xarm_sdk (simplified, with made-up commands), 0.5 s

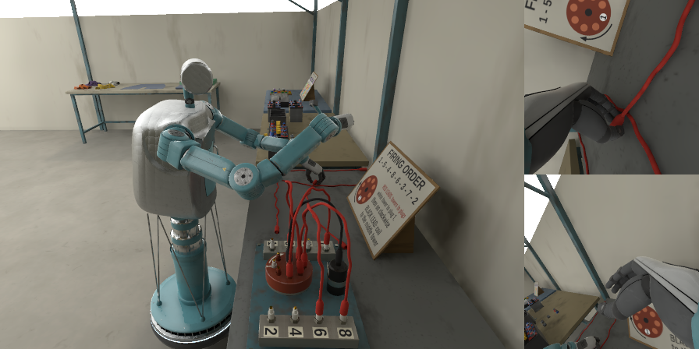R 639 -99 394, -12 93 -36, 97 18 14, 32, tips 15 24 125, 21 70 125, 4 70 125. L 622 211 10, 13 34 -93, -94 35 0, 19, tips 15 -29 124, 21 -63 126, 5 -61 125. Base. Camera 415 -1232 699, -4 91 -41, 100 3 -2
right.set_servo_cartesian([638.5, -98.6, 393.9, 158.6, -67.5, 120.4])
right.set_gripper_position(281)
right.move_thumb(14.8, 23.5, 124.5)
right.move_index(21.1, 70.1, 125.4)
right.move_middle(4.2, 70.4, 125.0)
left.set_servo_cartesian([622.2, 211.2, 9.7, 180.0, 21.1, -110.5])
left.set_gripper_position(164)
left.move_thumb(15.0, -28.8, 124.1)
left.move_index(21.0, -63.1, 125.9)
left.move_middle(4.6, -61.5, 125.2)
base.move(0.0, 0.0, 0.0)

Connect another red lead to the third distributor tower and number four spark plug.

right.set_servo_cartesian([647.0, -93.2, 391.4, 171.2, -48.0, 107.8])
right.move_thumb(15.3, 24.2, 123.8)
right.move_index(21.0, 70.0, 125.4)
right.move_middle(4.3, 70.5, 124.9)
left.set_servo_cartesian([622.0, 211.9, 8.5, 179.8, 21.1, -110.6])
left.set_gripper_position(2)
left.move_thumb(16.4, -43.5, 120.2)
left.move_index(20.5, -52.3, 122.0)
left.move_middle(4.4, -56.1, 123.3)
base.move(0.1, -0.2, 0.0)
